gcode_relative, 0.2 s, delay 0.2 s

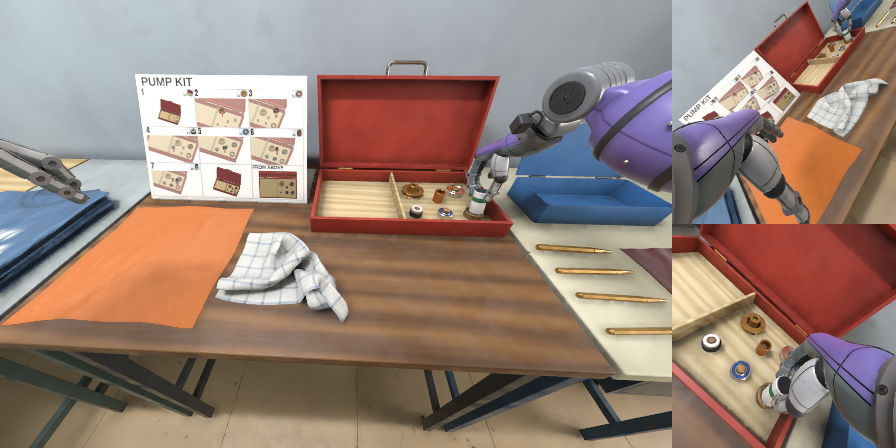R 653 -301 871, -18 -3 -98, 97 18 -18, 23, tips 15 28 124, 24 65 125, 6 66 125, -10 43 56. L 378 369 994, 0 0 -100, -91 42 0, 96, tips 15 12 123, 21 -106 124, 4 -106 125, -13 -107 122. Base. Head 3 41. Camera 212 4 1152, 75 4 -66, 5 -100 0

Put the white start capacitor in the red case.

T1 G91 G1 X0.8 Y-0.1 Z-0.5 A0.4 B-2.1 C0.0 S7.6
T1 M100 (thumb) 0.0 -2.3 0.7
T1 M100 (index) 0.3 1.1 0.3
